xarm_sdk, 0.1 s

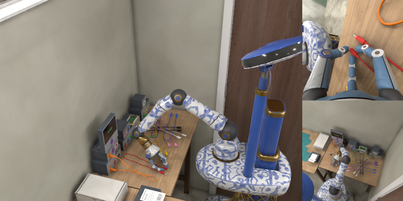R 408 129 857, -68 31 -67, 60 -28 -75, 21, tips 0 -19 147, 17 7 146, -16 7 146. Base. Camera 140 1453 2189, 20 -82 -54, -98 -21 -4
arm.set_servo_cartesian([408.0, 128.6, 857.3, -131.7, -0.1, 65.2])
arm.set_gripper_position(126)
arm.move_thumb(0.0, -19.1, 146.8)
arm.move_index(17.0, 7.2, 146.0)
arm.move_middle(-16.5, 7.2, 145.9)
base.move(0.0, 0.0, 0.0)

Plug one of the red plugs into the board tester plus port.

arm.set_servo_cartesian([408.1, 128.6, 854.1, -131.8, -0.1, 65.1])
arm.set_gripper_position(136)
arm.move_thumb(0.0, -19.2, 146.8)
arm.move_index(16.8, 11.1, 146.7)
arm.move_middle(-16.6, 11.0, 146.8)
